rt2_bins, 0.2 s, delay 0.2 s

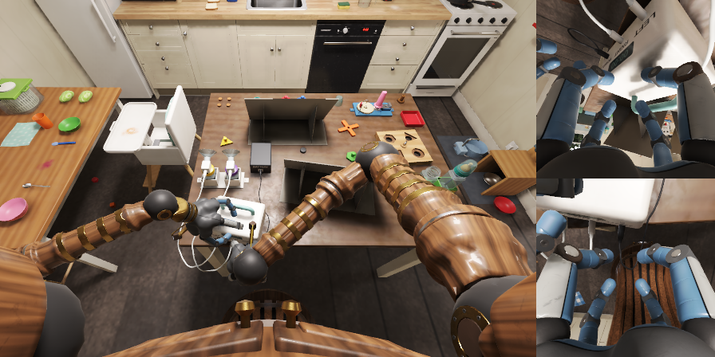R 299 69 94, 27 9 -96, -71 -66 -26, 58, tips 0 -39 178, 38 0 179, 0 38 179, -38 0 178. L 412 137 149, 14 -51 -85, 33 83 -45, 65, tips 0 46 179, 38 0 179, 0 -38 179, -38 0 179. Base. Head 0 57. Camera 103 1 937, 54 0 -84, 0 -100 0

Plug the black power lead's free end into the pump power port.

0 126 108 148 130 134 114 177 128 128 128 128 128 128 128 128 128 128 128 128 131 136 148 140 126 119 158 128 112 127 128 128 128 128 128 128 128 128 128 128 128 128 128 128
